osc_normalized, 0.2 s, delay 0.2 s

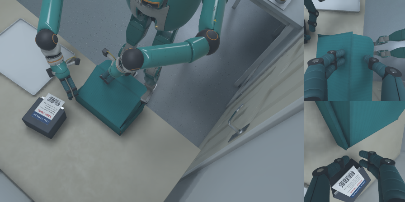R 689 -46 949, 24 49 -84, 37 75 54, 21, tips 0 -20 146, 12 18 147, -12 18 146. L 554 54 1021, -15 -40 -90, -98 15 9, 41, tips 0 29 146, 12 -28 147, -12 -29 147. Base. Camera 1045 324 1963, -44 -7 -89, -47 87 17

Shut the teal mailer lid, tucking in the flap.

[-0.011, 0.007, -0.135, 0.000, 0.000, 0.000, 0.66, 0.000, 0.000, 0.000, 0.000, 0.000, 0.000, 0.000, 0.000, 0.000, 0.000, 0.000, 0.000, 0.000, 0.000, 0.000, 0.36, 0.000, 0.000, 0.000, 0.000, 0.000, 0.000, 0.000, 0.000, 0.000, 0.000, 0.000, 0.000]
